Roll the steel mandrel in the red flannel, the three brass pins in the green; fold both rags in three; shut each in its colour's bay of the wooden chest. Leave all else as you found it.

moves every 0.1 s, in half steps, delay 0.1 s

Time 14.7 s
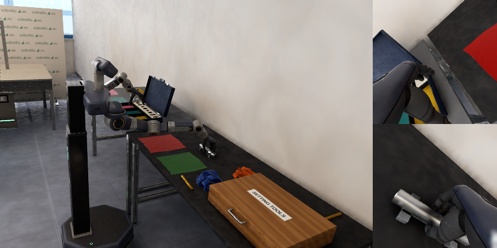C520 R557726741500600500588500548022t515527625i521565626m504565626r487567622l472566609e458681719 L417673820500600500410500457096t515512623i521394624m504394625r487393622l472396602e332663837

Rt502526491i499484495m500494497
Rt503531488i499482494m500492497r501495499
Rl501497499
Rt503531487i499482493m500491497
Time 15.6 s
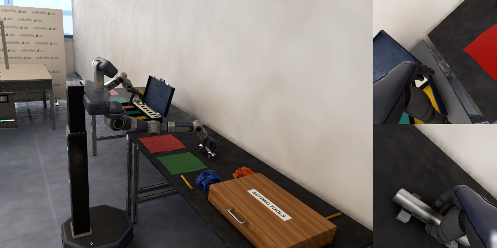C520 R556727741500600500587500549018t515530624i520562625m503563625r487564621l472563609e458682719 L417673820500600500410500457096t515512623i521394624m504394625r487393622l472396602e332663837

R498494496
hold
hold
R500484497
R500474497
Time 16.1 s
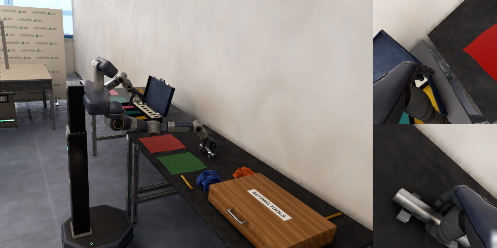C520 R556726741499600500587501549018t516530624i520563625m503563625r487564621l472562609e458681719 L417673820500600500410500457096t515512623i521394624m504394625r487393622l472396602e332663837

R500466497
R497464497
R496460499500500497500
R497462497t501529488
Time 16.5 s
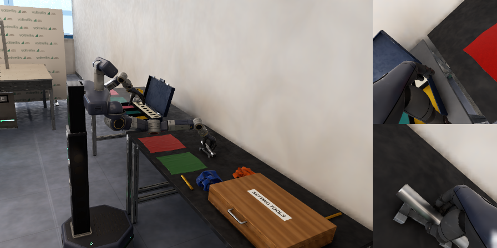C520 R557720741500600500588500548017t517531624i520563625m503563625r487564621l473560609e458679720 L417673819500600500410500457096t515512623i521394624m504394625r487393622l472396602e332663837

R497476497
hold
hold
hold
hold
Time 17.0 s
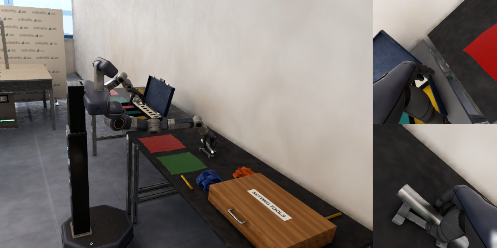C520 R557718741500600500587500548017t516531624i520563625m503563625r487564621l473560609e458679720 L417673820500600500410500457096t515512623i521394624m504394625r487393622l472396602e332663837

Rt500529488r501497499
hold
hold
R496492499
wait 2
Rt499529488m501491496
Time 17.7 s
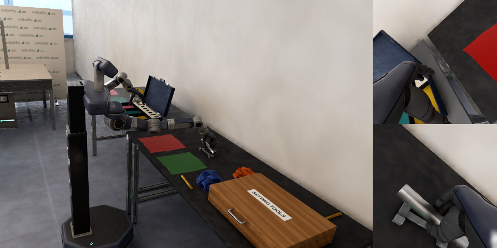C520 R556718741500600500587500548017t516531624i520563625m503564625r488564621l473560609e458679720 L417673820500600500410500457096t515512623i521394624m504394625r487393622l472396602e332663837

R493488499
R483478501
R469468505
R454464510e469500532
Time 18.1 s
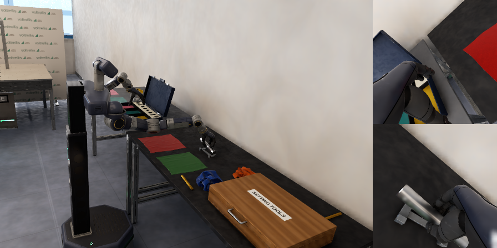C520 R553716742501600500588499548017t516531624i520563625m504564625r488565621l473561609e456680723 L417673819500600500410500457096t515512623i521394624m504394625r487393622l472396602e332663837

R444470512e461506535
R443482513499500501500e458512529
R441492515
R440494516
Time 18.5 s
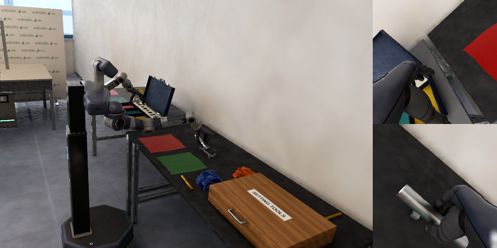C520 R541712745500600500588500548017t516531624i520562625m504564625r488565622l473561609e445683730 L417673820500600500410500457096t515512623i521394624m504394625r487393622l472396602e332663837

R437496516
R437494516500502500500
R436494518
R434494517
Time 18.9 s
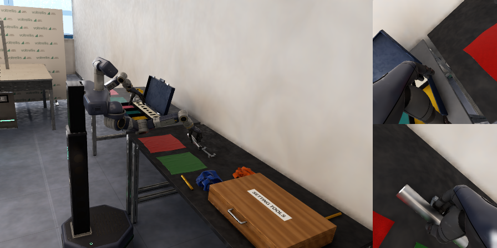C520 R528713750500600500588499547017t515531624i520562625m504564625r488565622l473560609e434689734 L417673820500600500410500457096t515512623i521394624m504394625r487393622l472396602e332663837

R434494517e447514514
R436494518e447512512
R435496519e448516507
R435494519e448516504
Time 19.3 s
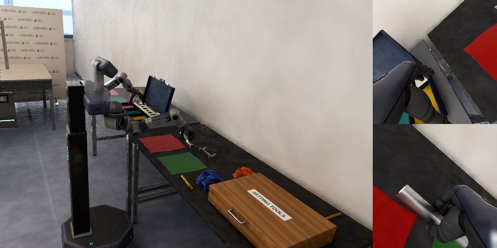C520 R513713754501600500588499547017t515531624i520562625m504564625r488565622l473560609e421693736 L417673820500600500410500457096t515512623i521394624m504394625r487393622l472396602e332663837

R433496518e448516502
R433494518t499528488e448514499
R434496517e450514496
R437496516500502500500e452514494
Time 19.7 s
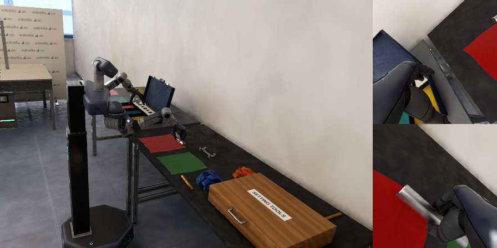C520 R499713759501600500588499547017t515531624i520562625m504564625r488565622l473561609e409697735 L417673820500600500410500457096t515512623i521394624m504394625r487393622l472396602e332663837

R437498516e453514493
R439498518e454512491
R440498516e457510488
R441496515e458510487
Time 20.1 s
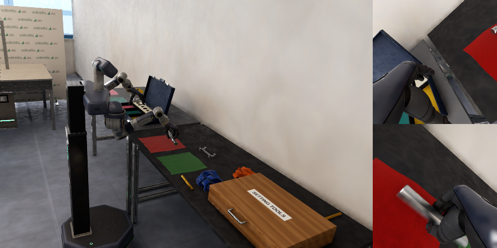C520 R486714763501600500588499547017t515531624i520562625m504564625r488565622l473561609e398701733 L417673820500600500410500457096t515512623i521394624m504394625r487393622l472396602e333663837

R443498513e459512485
R444502512e461512484
R447514512e463516478
R450526511e464522471
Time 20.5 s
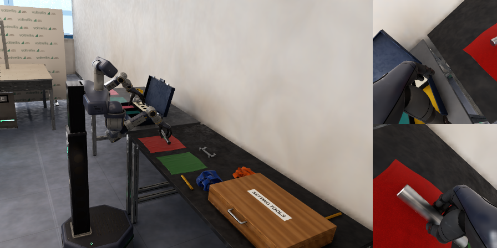C520 R473717767501600500588499547017t515531624i520562625m504564625r488565622l473560609e389704728 L417673820500600500410500457096t515512623i521394624m504394625r487393622l472396602e333663837

R457532510e470522471
R468526506
R479514503499502501500
hold
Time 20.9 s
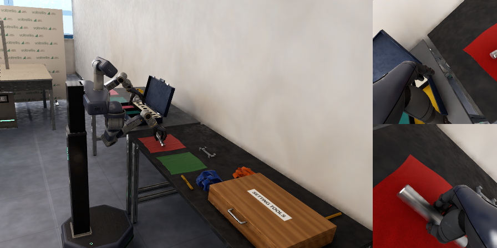C520 R466724769500600500589500546017t515531624i520562625m504564625r488565622l473560609e384709722 L417673820500600500410500457096t515512623i521394624m504394625r487393622l472396602e333663837

R497494497500500500500
hold
hold
hold
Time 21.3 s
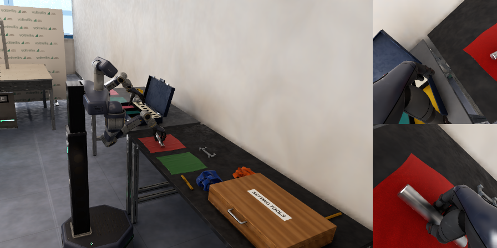C520 R466724769500600500589500546017t515531623i520562625m504564625r488565622l473560609e384709722 L417673820500600500410500457096t515512623i521394624m504394625r487393622l472396602e333663837

hold
R500494497
hold
Rt500527489i500484494m501490495r500496499
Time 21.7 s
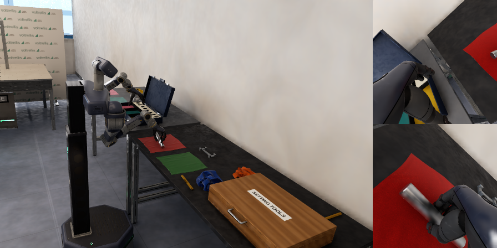C520 R466724769500600500589500546016t514532623i520562625m504564625r488565622l473560609e384709722 L417673820500600500410500457096t515512623i521394624m504394625r487393622l472396602e333663837

hold
hold
R499494499500498500500
R497494500500494500500
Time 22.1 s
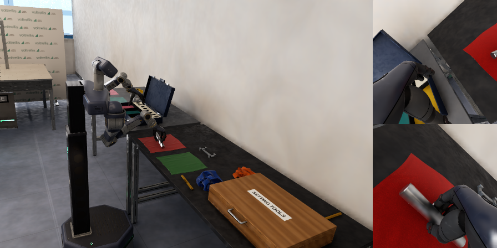C520 R466724769500600500589500546016t514532623i521561625m505564625r487565622l473560609e384709722 L417673820500600500410500457096t515512623i521394624m504394625r487393622l472396602e333663837

R496494502501492499500
R496494502501492499500
R496498502500494500500
R499502499
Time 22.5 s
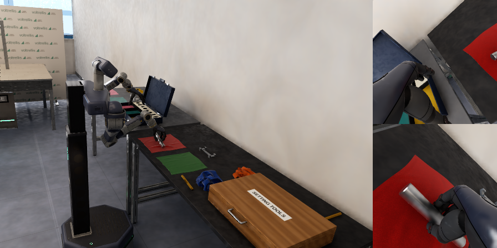C520 R466724770500600500586500551016t514532623i521561625m505563625r487565622l473560609e384709721 L417673820500600500410500457096t515512623i521394624m504394625r487393622l472396602e333663837

R500504497t502527489m500490496
R499504499
R499504499
R497504497
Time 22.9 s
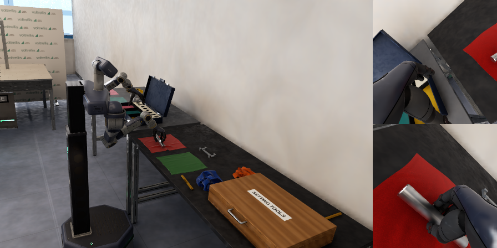C520 R466726770500600500586500551016t514532623i521561625m504563624r487565622l473561609e384710721 L417673820500600500410500457096t515512623i521394624m504394625r487393622l472396602e333663837

R498504496
R498504496
R500504497
R500504497
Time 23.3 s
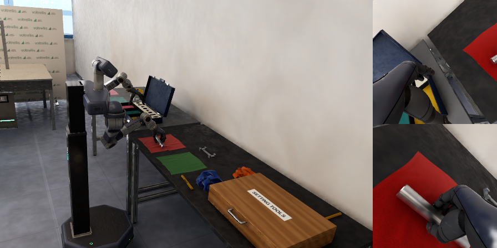C520 R466728770500600500586500551015t515532623i521561625m504562624r487564621l473561609e384711719 L417673820500600500410500457096t515512623i521394624m504394625r487393622l472396602e333663837

R498504496t504530488i499482494m500492498r500496499
R498504496
hold
hold
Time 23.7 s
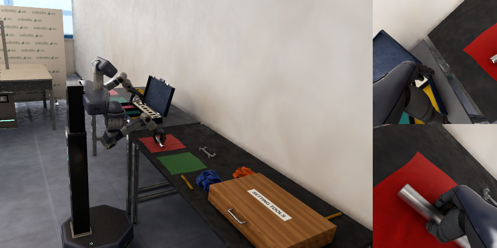C520 R466728770501600501586499551014t516532624i521561625m504561625r487563621l473561609e384712719 L416673820500600500410500457096t515512623i521394624m504394625r487393622l472396602e333663837

Rt503530487i499481493m500491496
R498510496t503530488i499482494m500492497
R498508496t502521493i500489496m500497498r501500500l499503501
Rt500503499i500503500m501506500r501505500l499505501
Rt499489501i501512500m500511500r500511500l500509501
Rt499487500i500513500m500512500r500510500l500510500
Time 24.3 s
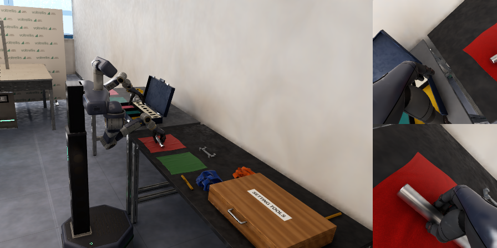C520 R466728770501600501586499551016t516532624i521562625m504564625r488565621l472565610e384712719 L416673819500600500410500457096t515512623i521394624m504394625r487393622l472396602e333663837

Rt499485501i500513501m500511501l501509500
Rt499485501i500510500m500508500r500503500l500507499
Rt499486502i500510501
Rt500488501i500509501m500505501
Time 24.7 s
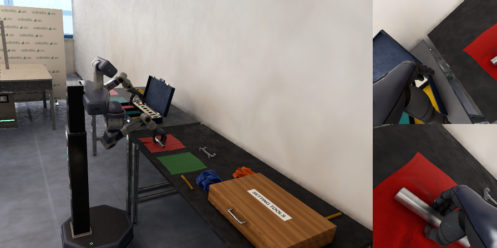C520 R466728770501600501586499551037t515523624i521574625m504575625r488574621l473575609e384712719 L416673820500600500410500457096t515512623i521394624m504394625r487393622l472396602e333663837

Rt500489501
Rt500496501r500498500l500498500
R498508496t500506500i500498500m500499500
Rt501514498i500493499m500497499
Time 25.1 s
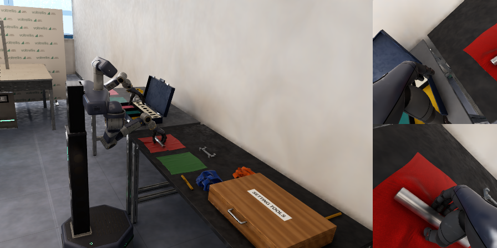C520 R466728770500600501586499551041t515521624i521577625m504577625r488573621l473575609e385711719 L416673819500600500410500457096t515512623i521394624m504394625r487393622l472396602e333663837

R498506496t502519496i500490498m500495499
R500500497t501515497i500492499r500498500l500498500
R500490497t500506499i500497500m500497500r500497500l500497500
R500476497t499498501i500499501r500496500l500496500
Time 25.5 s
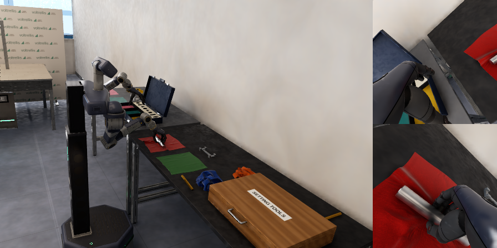C520 R466728770500600500586500551024t516533623i521572625m504573624r488571621l473573609e385711720 L417673820500600500410500457096t515512623i521394624m504394625r487393622l472396602e333663837

R498464496t499493502i500501500m500501501r500501500
R498460496r499500500l500498500e500478524
R500464497t500489501i500502500r500504500l500505500e500476524
R500472497i500502500r500503500l500506500
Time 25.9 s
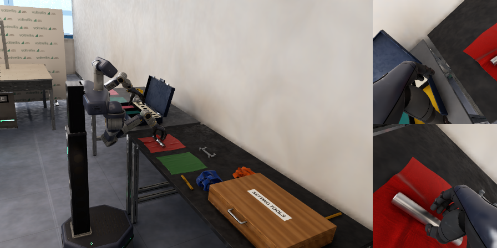C520 R466720769500600500586500551032t515526624i521572625m504573625r487571622l473571609e385707724 L416673820500600500410500457096t515512623i521394624m504394625r487393622l472396602e333663837

R500482497t500494500
hold
hold
R500496494t500503500i500499500m500499500r500498500l500498500 L502506489t500499500i500501500m500502500r500502500l500501501
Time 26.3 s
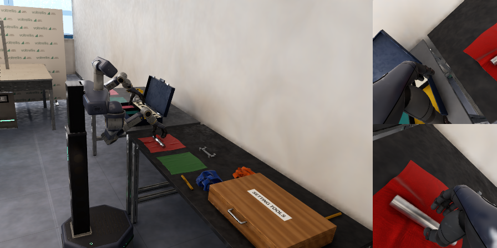C520 R466718769500600500586500551039t515520624i521574625m504573625r487574622l473576609e385706725 L417673820500600500410500457096t515512623i521394624m504394625r487393622l472396602e333663837

R502494491500498500500t500505500i500496500m500495500r500495500l500495500 L506516481t500490501i500510501m500510500r500510500l500507504
R503492487t500505500l500495500 L511526475500502500500t500489501i500513501m500512500r500512500l500508504
R503492481500498500500i500496500 L515534468t500485501i500514501m500512500r500512500l500508504
R503492479500496500500t500504499i500499500m500499500 L515538465500502500500t500487500i500512500m500512500r500512500l501509504
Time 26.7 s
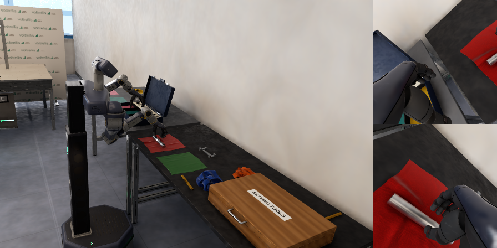C520 R467716767500600500585500552030t515525624i521570625m504569625r487569622l473572609e386706725 L419679815500600500409499458079t515501624i521407625m504405625r488405622l472403606e335665838

R502494477t501510498i500496499m500498499 L515538465501504499500t500487500i500512500m500512500r500512500l501507503
R502496477500498500500t500502500i500499500m500499500 L515538465t500488500i500511500m500512500r500512500l501510502
R500496476500496500500t500505499i500497500m500498500 L515538465500502500500t500488500i500512500m500512500r500512500l500513501e520508505
R500496476t499494501i500501501m500501501 L516538466500502500500t500490500i500512500m500512500r500512500l500511500
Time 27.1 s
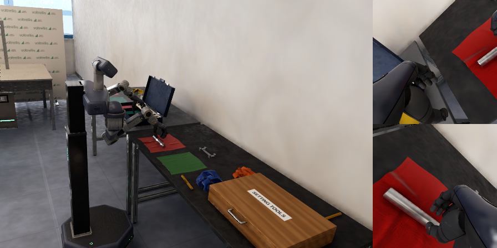C520 R467716763500600500584500555023t516530624i521568625m504568625r487569622l473571609e386707725 L423688808500600500408500460050t515485624i521422626m504420625r488420622l473416610e340668839

R499496475500498500500 L514538467500502500500t500491500i500507500m500512500r500511500l499510499
R497496473500496500500m500501500 L514538467500502500500t500493500i500506500m500505500r500505500l500509500
R497498473 L515538468501502499500t500498500m500504500r500504500l500504500
R498500472500496500500 L516538466501504499500t500497500l500503500
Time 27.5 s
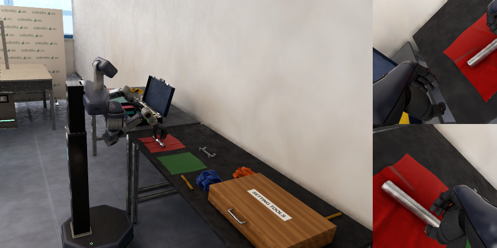C520 R467715757500600500582500557028t515525624i521568626m504568625r487569622l473571609e387708724 L426697801500600500408500461031t515476624i521431626m504430625r488429622l473428609e346671840

R498500472 L516538466t500496499i500504499m500503499
R497500470501498501500 L515538468500502500500t500498500i500501500m500501500e531512501
R495500469500498500500 L514540469500504500500e528510498
R494504468500498500500 L514540469500504500500i500498500
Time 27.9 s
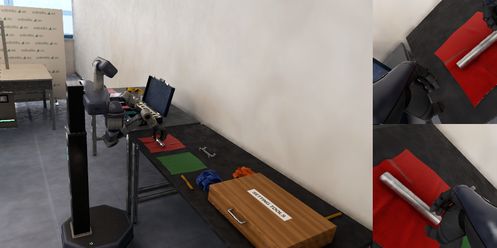C520 R466715751500600500581500558028t515525624i521568626m504568625r487569622l473571609e387710722 L430706794500600500407500464027t515474624i521433625m504432625r488431622l472429609e353674840

R491510465500498500500e494510486 L514540469500504500500
R488514462500496500500 L514540469500504500500
R485518460 L515540471500504500500
R483520458 L517540469501504499500
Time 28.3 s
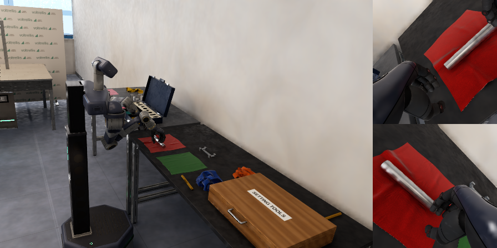C520 R464718743500600500580500560028t515525624i521568626m504568625r487569622l473571609e385714716 L433715788499600500406499467028t515475624i521432625m504432625r488431622l472429609e359679839

R483520458500498500500 L514538469501504499500
R487518464 L510532477500504500500
R489514474 L507522483
R494506486 L504512490500502500500
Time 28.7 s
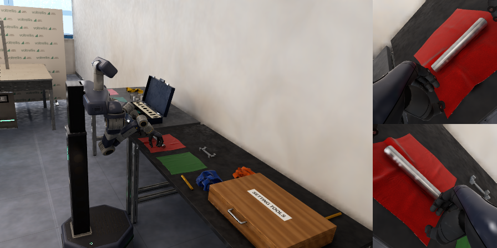C520 R461722736500600500579499561028t515525624i521568626m504568625r487569622l473571609e383719708 L436722783500600500405500469028t515475624i521432625m504432625r488431622l472429609e364683838

hold
hold
hold
hold
hold
